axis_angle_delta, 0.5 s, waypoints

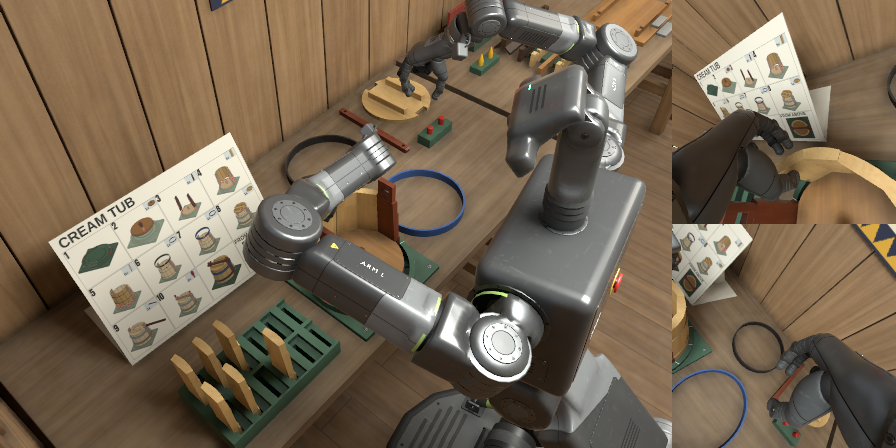R 401 -331 302, 0 0 -100, 99 16 0, 40, tips 15 20 124, 24 74 126, 6 74 125, -10 40 66, -22 39 59. L 475 -12 176, 7 1 -100, -93 -36 -7, 28, tips 15 -25 124, 24 -68 125, 6 -68 125, -10 -41 65, -22 -40 58. Base. Camera -66 707 1146, 38 -55 -74, -85 -53 -4

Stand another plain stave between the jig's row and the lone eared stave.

right position: 0.0 0.0 0.0; thumb: 0.0 -0.1 0.0; ring: 0.0 0.0 0.0; little: 0.1 0.0 0.0
left position: -0.5 5.0 5.4; rotation: 0.24 0.05 -0.97 23.5; gripper: 2.8; thumb: 0.0 0.0 0.0; index: 0.0 0.0 0.0; middle: 0.0 0.0 0.0; ring: 0.0 0.1 0.1; little: 0.0 0.1 0.1
base: 0.0 0.0 0.0
